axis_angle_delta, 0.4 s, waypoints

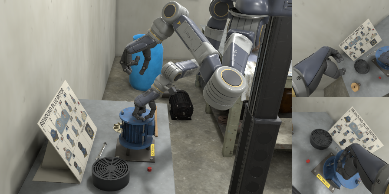R 398 47 193, 0 0 -100, 96 28 0, 0, tips 17 35 107, 19 55 109, 7 45 62, -10 43 56, -22 42 51. L 435 218 481, 3 1 -100, -99 11 -2, 26, tips 15 -27 124, 24 -67 125, 7 -67 125, -10 -40 66, -21 -39 59. Base. Camera 406 1308 898, -1 -90 -43, -100 -2 5

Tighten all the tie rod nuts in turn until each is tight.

right position: -0.1 0.0 -0.1; rotation: 0.01 0.00 -1.00 4.4; thumb: 0.6 2.3 -1.8; index: 0.5 -1.9 -1.4; middle: 0.0 -0.1 0.1; ring: 0.0 0.0 0.0; little: 0.1 -0.1 0.1
left position: 0.0 0.0 0.0; gripper: 2.6; index: 0.0 0.0 -0.1; middle: 0.0 0.0 0.0; ring: 0.0 0.0 0.0; little: 0.0 0.0 0.0
base: 0.0 0.0 0.0
